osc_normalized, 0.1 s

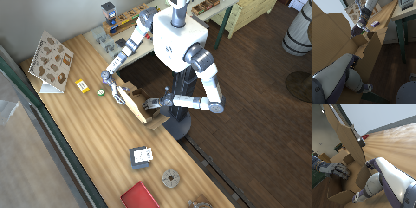R 352 -157 856, -57 73 -39, 80 61 -2, 96, tips 15 -12 123, 20 108 123, 4 106 125, -13 107 122, -28 104 102. L 246 9 809, 4 -19 -98, -71 68 -16, 72, tips 15 -8 125, 21 -93 126, 4 -96 124, -12 -90 121, -28 -90 108. Base. Camera 759 661 2244, -33 -39 -86, -77 63 2

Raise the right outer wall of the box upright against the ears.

[-0.012, 0.012, 0.010, 0.008, 0.015, -0.088, -1.00, 0.000, 0.000, 0.000, 0.000, 0.000, 0.000, 0.000, 0.000, 0.000, 0.000, 0.000, 0.000, 0.000, 0.000, 0.000, 0.000, 0.000, 0.000, 0.000, 0.000, 0.000, -0.49, 0.000, 0.000, 0.000, 0.000, -0.009, -0.001, 0.000, 0.000, 0.000, 0.000, 0.000, 0.000, 0.000, 0.000, 0.000, 0.000, 0.000, 0.000]
